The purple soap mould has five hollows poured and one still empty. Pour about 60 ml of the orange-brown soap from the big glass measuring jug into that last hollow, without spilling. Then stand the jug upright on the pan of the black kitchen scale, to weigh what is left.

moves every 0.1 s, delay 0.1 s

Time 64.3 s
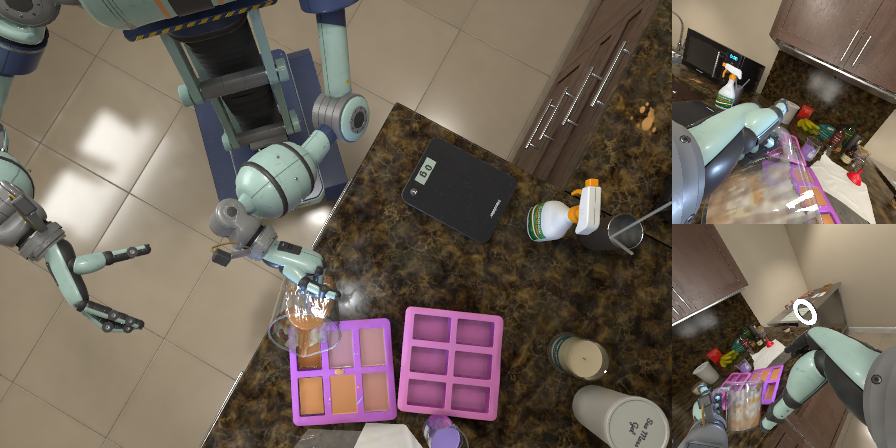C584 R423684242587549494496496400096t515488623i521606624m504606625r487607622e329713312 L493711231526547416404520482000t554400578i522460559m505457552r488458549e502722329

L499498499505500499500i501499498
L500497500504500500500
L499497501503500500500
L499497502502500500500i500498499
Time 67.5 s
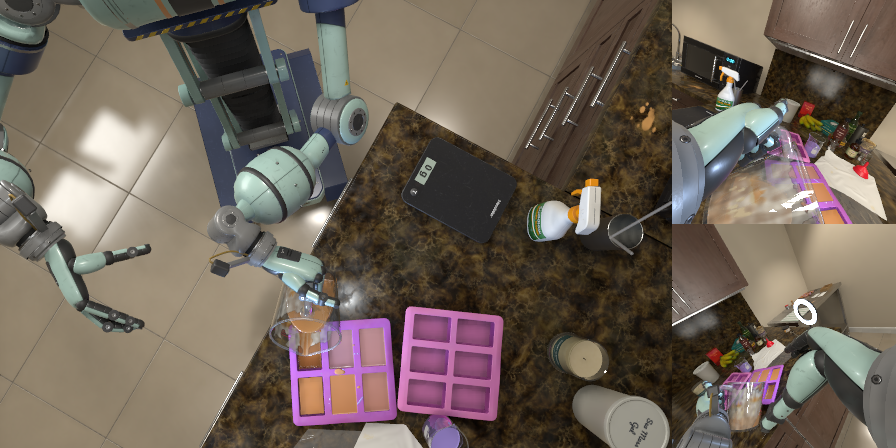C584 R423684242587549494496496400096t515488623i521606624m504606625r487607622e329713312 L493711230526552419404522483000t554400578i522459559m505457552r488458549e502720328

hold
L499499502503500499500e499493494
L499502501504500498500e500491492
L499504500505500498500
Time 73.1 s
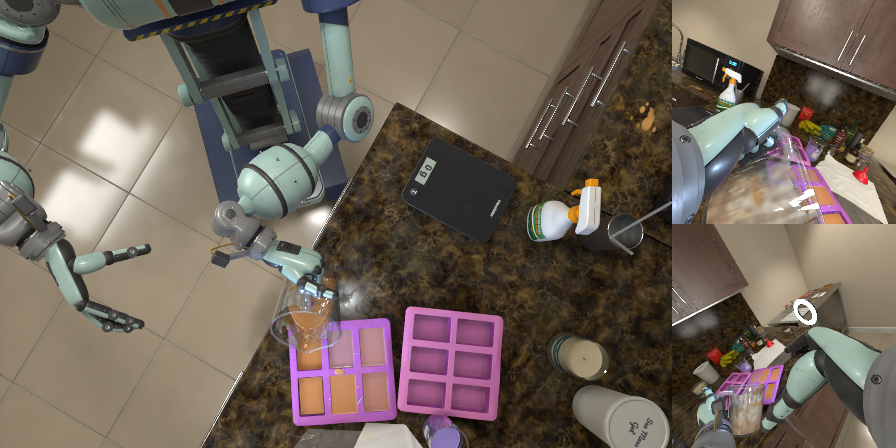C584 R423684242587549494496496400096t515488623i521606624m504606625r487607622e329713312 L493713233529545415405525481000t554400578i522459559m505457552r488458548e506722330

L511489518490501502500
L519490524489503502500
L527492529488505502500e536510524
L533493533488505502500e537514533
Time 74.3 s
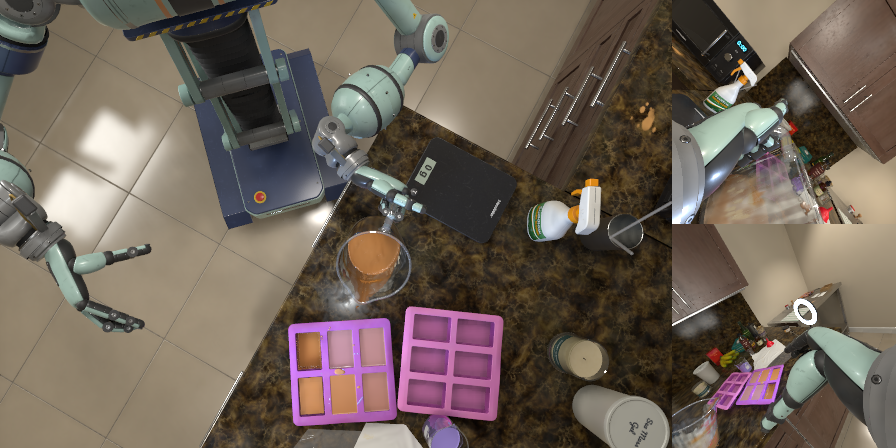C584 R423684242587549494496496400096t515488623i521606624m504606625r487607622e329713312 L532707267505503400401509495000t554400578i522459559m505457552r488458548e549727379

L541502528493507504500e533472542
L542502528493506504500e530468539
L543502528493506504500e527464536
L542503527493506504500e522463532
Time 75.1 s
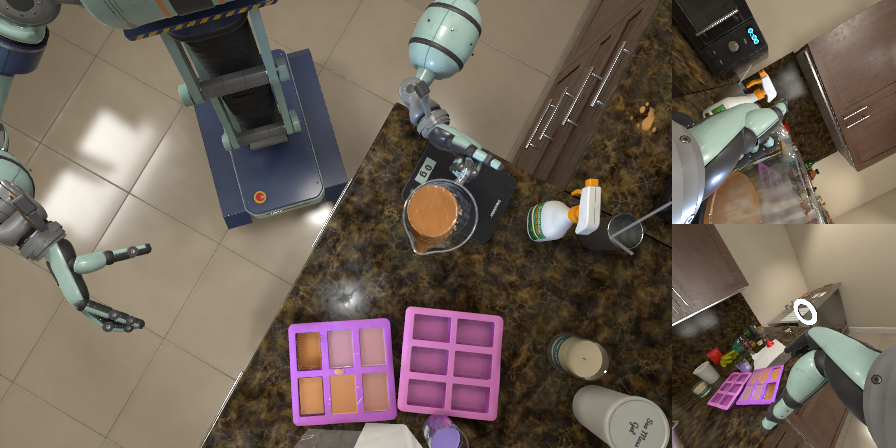C584 R423684242587549494496496400096t515488623i521606624m504606625r487607622e329713312 L565711288486485402401502514000t554400578i522459559m505457552r488458548e571693411

L531501521495504503500
L528502519495503504500
L526502518495503503500
L522502516496503503500
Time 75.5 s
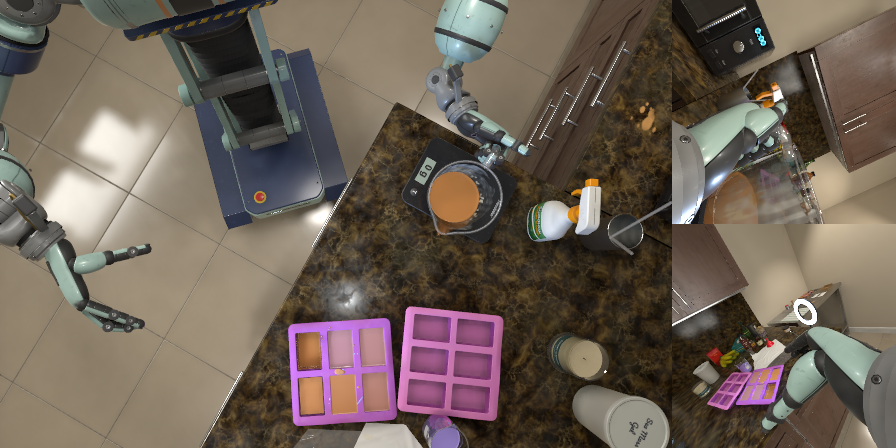C584 R423684242587549494496496400096t515488623i521606624m504606625r487607622e329713312 L576712295480479404402501520000t554400578i522459558m505457552r488458548e574681413

L517504513
L512507510
L508507508
L506506506
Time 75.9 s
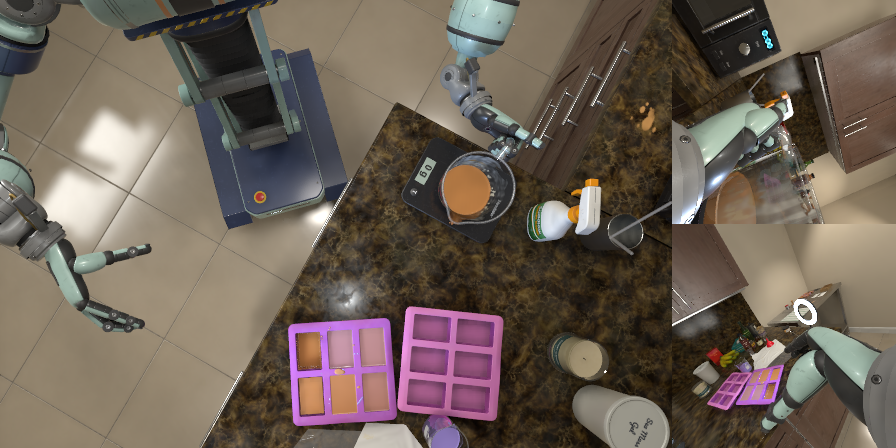C584 R423684242587549494496495400096t515488623i521606624m504606625r487607622e329713312 L582716298478477405402500522000t554400578i522459559m505457552r488458548e574679414

L503502505498500501500
hold
hold
hold
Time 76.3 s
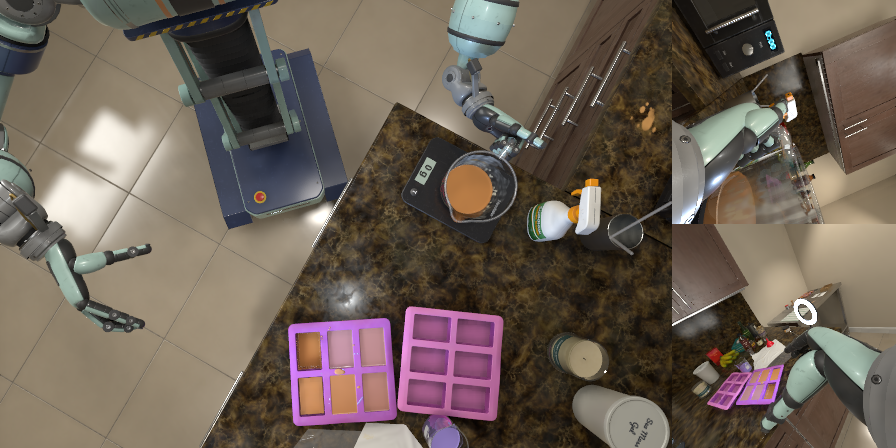C584 R423684242587549494496496400096t515488623i521606624m504606625r487607622e329713312 L583717299478476405403500522000t554400578i522459558m505457552r488458547e574680414

L501499504497500503500
L504502505495500504500
L505504506493500504500
L505504506493500504500
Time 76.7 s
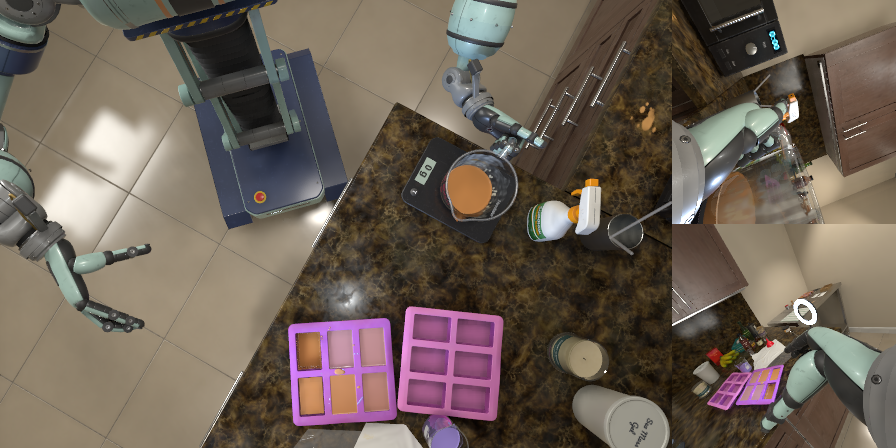C584 R423684242587549494496495400096t515488623i521606624m504606625r487607622e329713312 L585719300479471407403498523000t554400578i522459558m505457552r488458547e573685415

L504504506493500504500
L504503505494500504500
L503503505494500504500
L502504504495500503500
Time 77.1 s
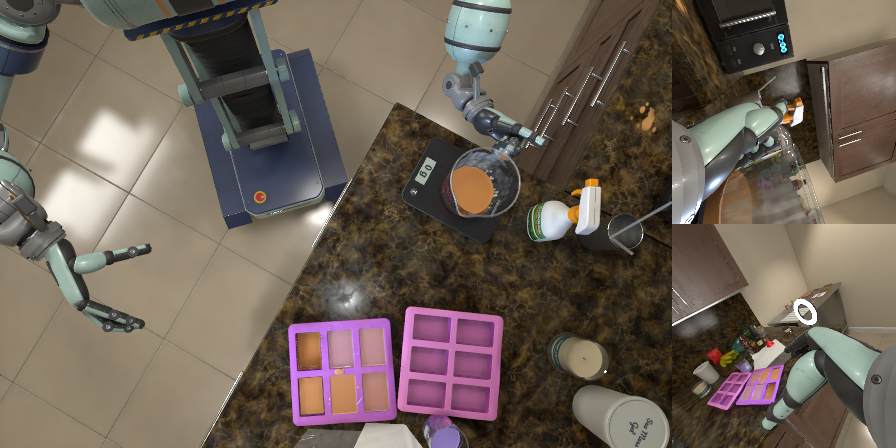C584 R423684242587549494496495400096t515488623i521606624m504606625r487607622e329713312 L587721301480463410403496523000t554400578i522459558m505457552r488458547e571691415

L501504504497499502500
L500503503
L499502503
L499501502
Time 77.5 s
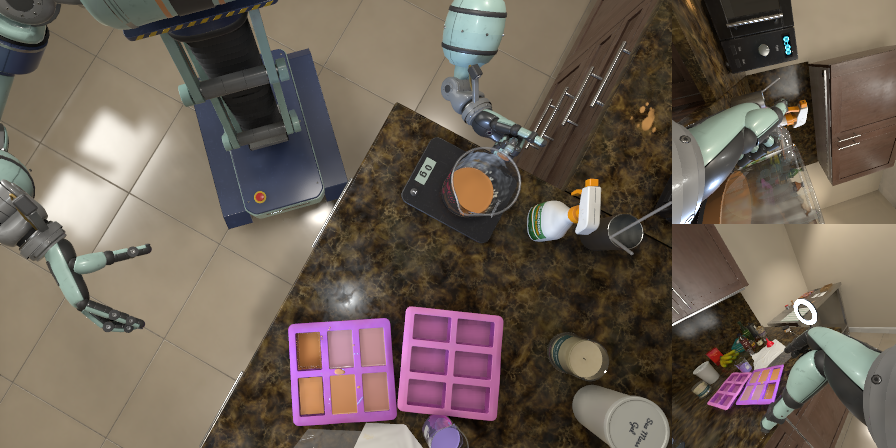C584 R423684242587549494496495400096t515488623i521606624m504606625r487607622e329713312 L587724302481461410403496523000t554400578i522459558m505457552r488458547e569695415

L499499502
hold
hold
L498501503502500500500t501500500i500500501m500500502r500501502
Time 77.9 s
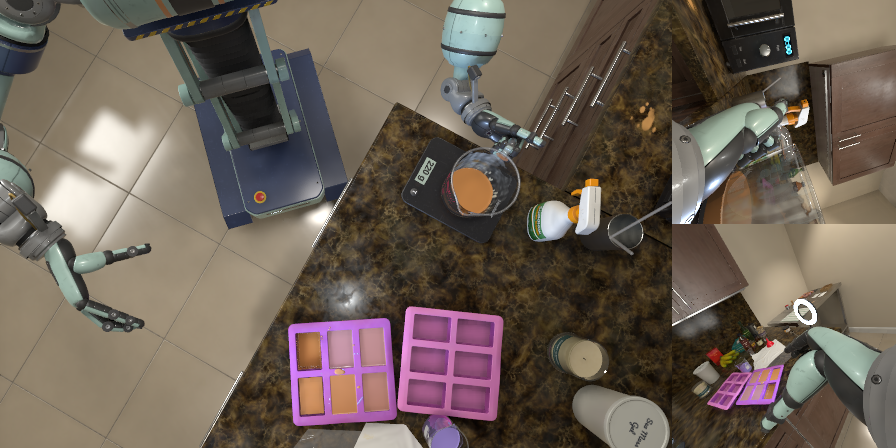C584 R423684242587549494496495400096t515488623i521606624m504606625r487607622e329713312 L587725302481461410403496523000t554400578i522459558m505457552r488458547e569696415

L497502504505500499500t505502501i499496521m500500524r501502523
L497503505507500499500t509504501i500476541m500482548r500487546
L498504506507499499500t509504501i501461541m499461553r499465550
L498502505507499499500t506503501i502459526m500462534r498461535
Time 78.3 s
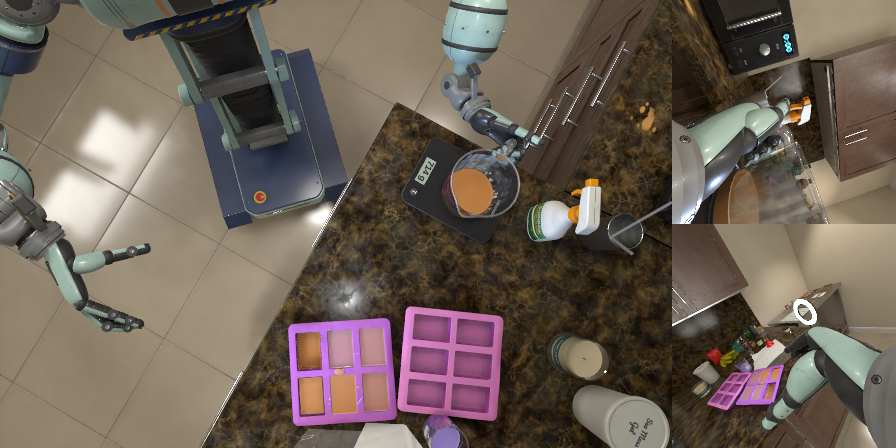C584 R423684243587549494496495400096t515488623i521606624m504606625r487607622e329713312 L586726303480469407403496522000t562403579i522440597m505444598r488449592e570691416

L498503504508500498500i501481508m500475510r499473514
L498503504508500498500i500494501m500489502
L498502504507499498500r500497501
L497502505507499498500m500497502
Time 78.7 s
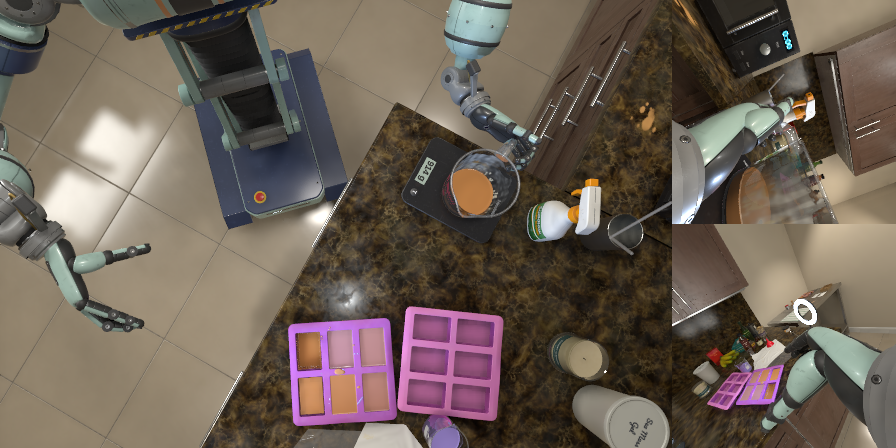C584 R423684242587549494496495400096t515488623i521606624m504606625r487607622e329713312 L586728303480480404402496521000t564404580i523420605m505417610r487422606e572686416

L497502505508500498500
L498502504508500498500
L498502504507500498500
L499501504504499499500
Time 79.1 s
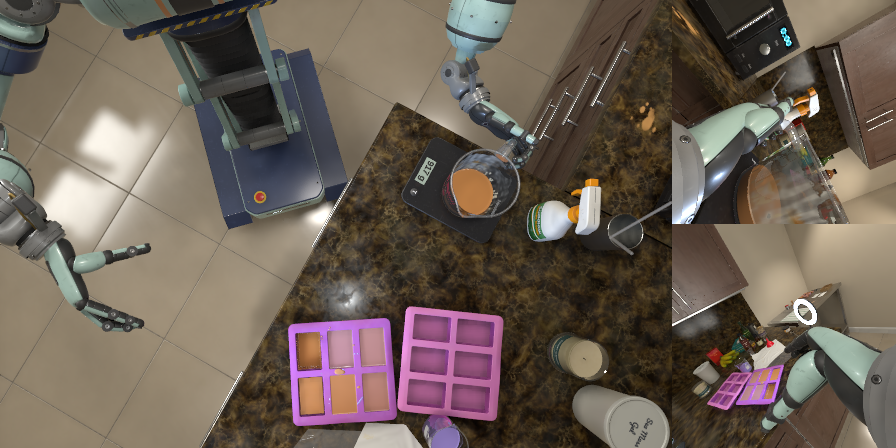C584 R423684242587549494496495400096t515488623i521606624m504606625r487607622e329713312 L585730304480491402402496520000t564404580i523419605m505416611r487422606e574680415

hold
L500499502500500500500
L500499503
L503499506
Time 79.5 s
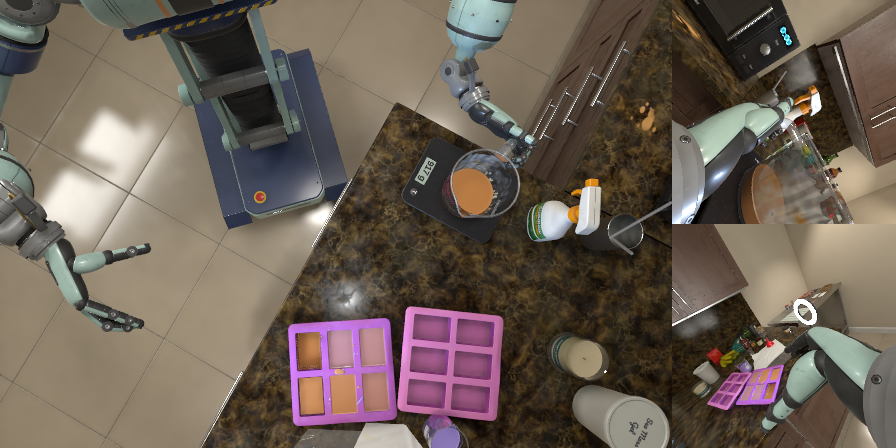C584 R423684242587549494496495400096t515488623i521606624m504606625r487607622e329713312 L585730304481492402402496520000t564404580i523419605m505416611r487422606e574679415

L506499510
L509499514501500499500
L511500517
L513500520501500499500
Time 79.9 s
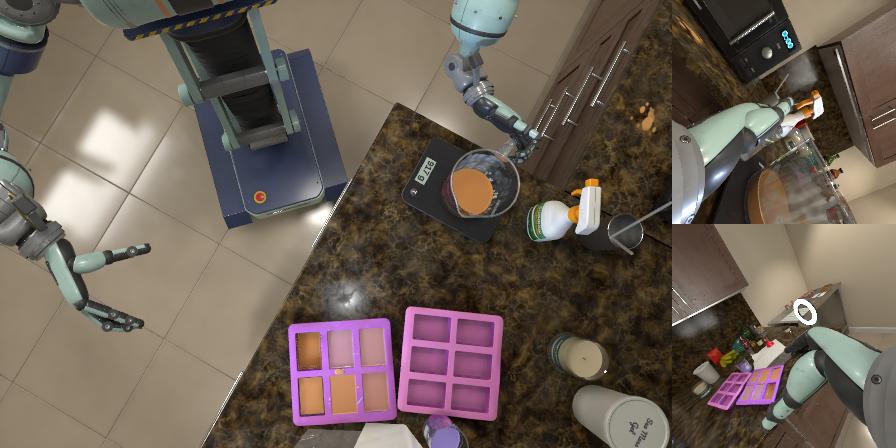C584 R423684242587549494496495400096t515488623i521606624m504606625r487607622e329713312 L588730309480494402402497520000t564404580i523419605m505416611r487422606e575674414

L515500522
L516495523501499499500
L515489523
L512482519
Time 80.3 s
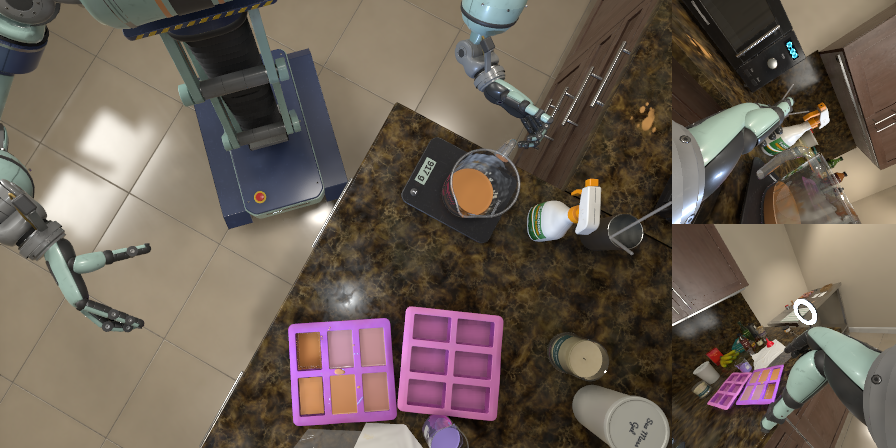C584 R423684243587549494496495400096t515488623i521606624m504606625r487607622e329713312 L595729317481495402402498519000t564404580i523419605m505416611r487422606e576663410

L509479515500500500500
L506479511
L505482509
L502489506
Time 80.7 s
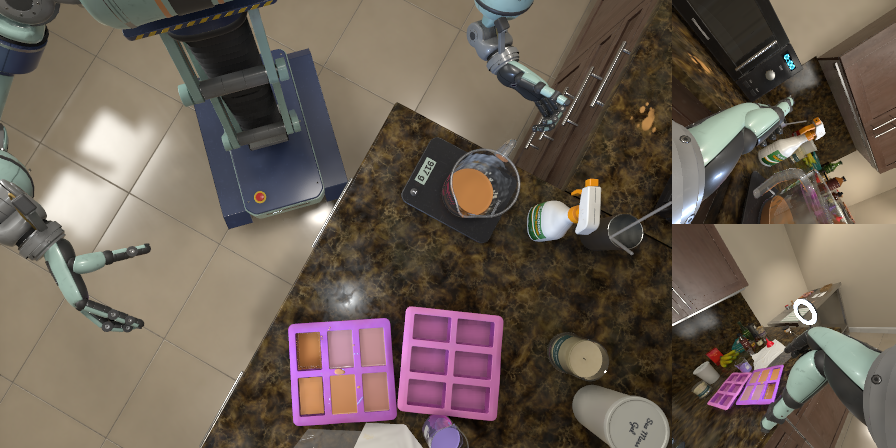C584 R423684242587549494496495400096t515488623i521606624m504606625r487607622e329713312 L598721322481495402402498519000t564404580i523419605m505416611r487422606e576651405

hold
hold
hold
hold
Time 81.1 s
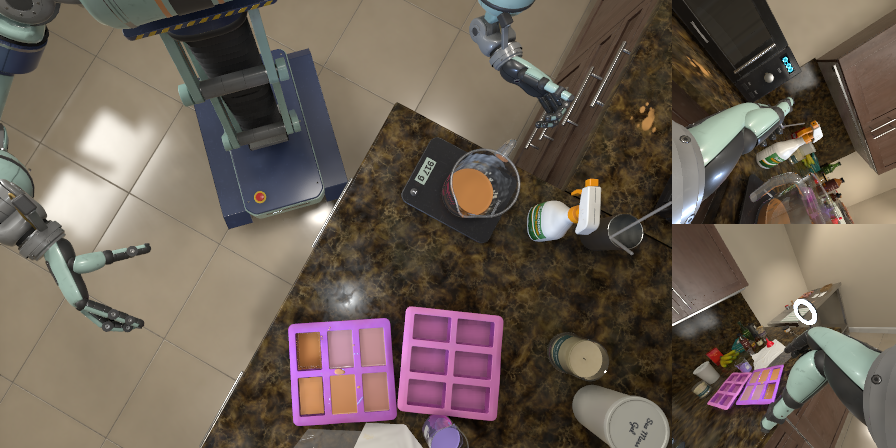C584 R423684242587549494496495400096t515488623i521606624m504606625r487607622e329713312 L598720322481495402402498520000t564404580i523419605m505416611r487422606e575650405

hold
L499500501
hold
hold
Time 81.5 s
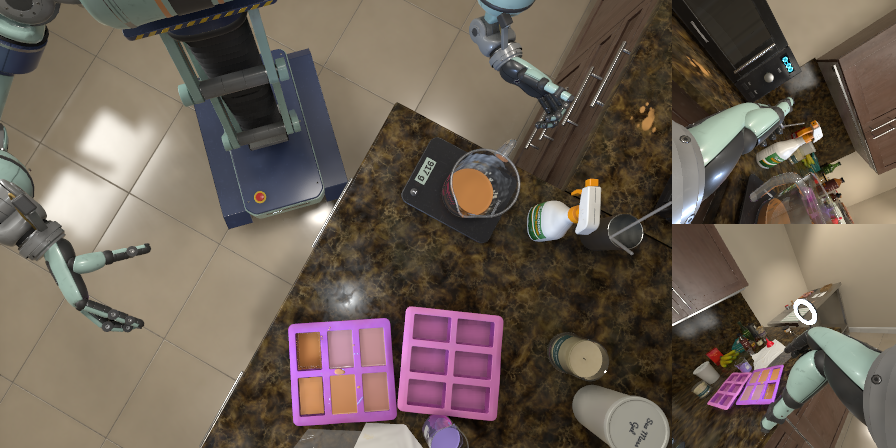C584 R423684242587549494496495400096t515488623i521606624m504606625r487607622e329713312 L598720322481495402402498519000t564404580i523419605m505416611r487422606e575650405

hold
hold
hold
hold
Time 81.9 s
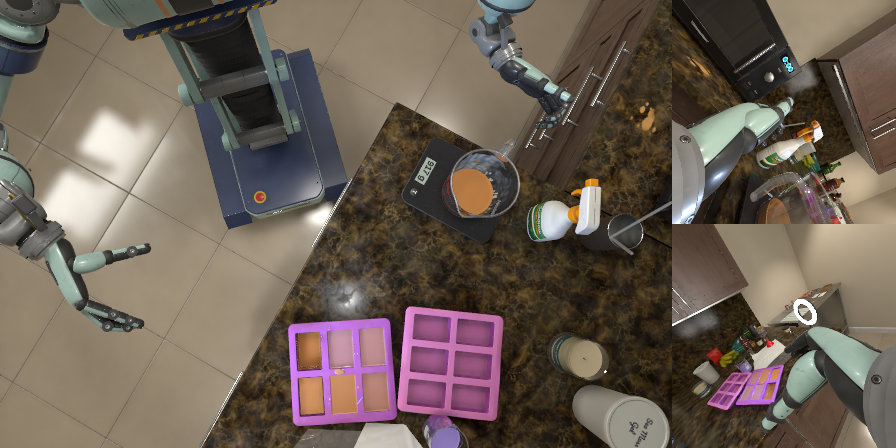C584 R423684242587549494496495400096t515488623i521606624m504606625r487607622e329713312 L598720322481495402402498519000t564404580i523419605m505416611r487422606e575650405

hold
hold
hold
hold
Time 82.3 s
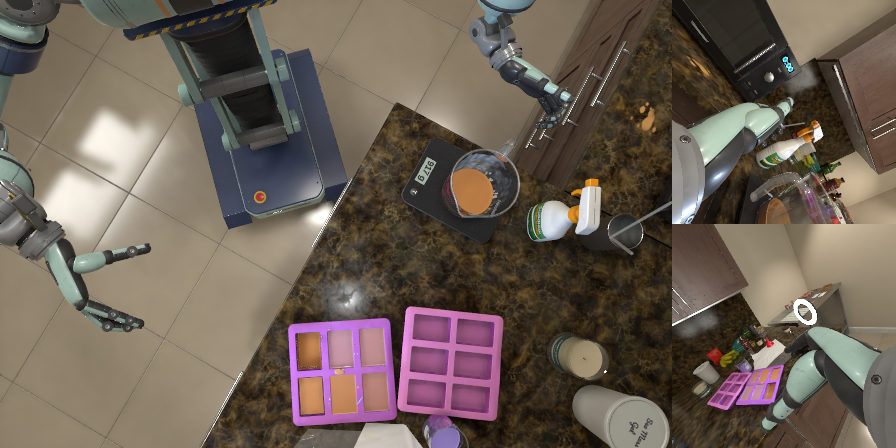C584 R423684242587549494496495400096t515488623i521606624m504606625r487607622e329713312 L598720322481495402402498519000t564404580i523419605m505416611r487422606e575650405

hold
hold
hold
hold
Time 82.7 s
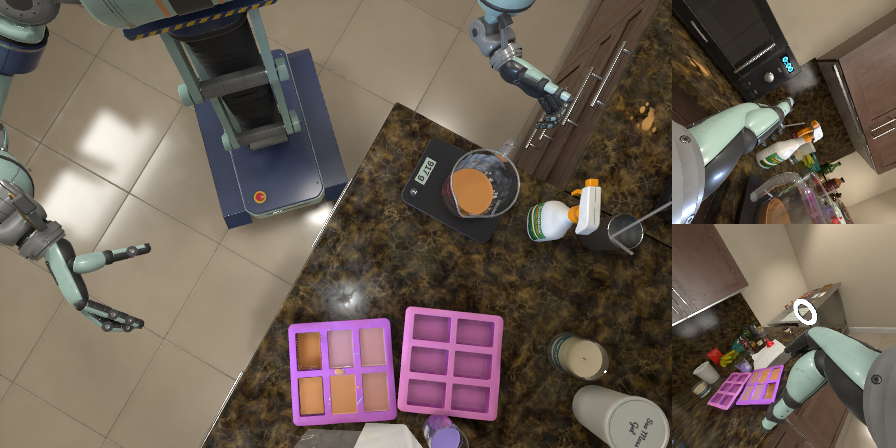C584 R423684242587549494496495400096t515488623i521606624m504606625r487607622e329713312 L598720322481495402402498520000t564404580i523419605m505416611r487422606e575650405

hold
hold
hold
hold
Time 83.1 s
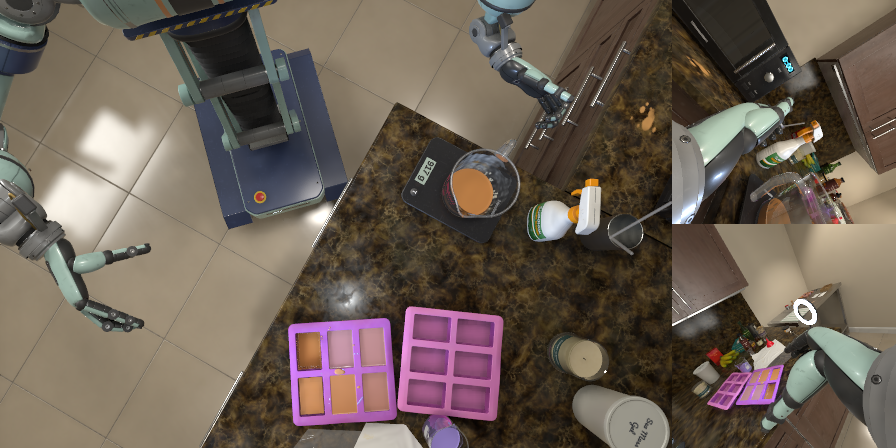C584 R423684242587549494496495400096t515488623i521606624m504606625r487607622e329713312 L598720322481495402402498520000t564404580i523419605m505416611r487422606e575650405

done
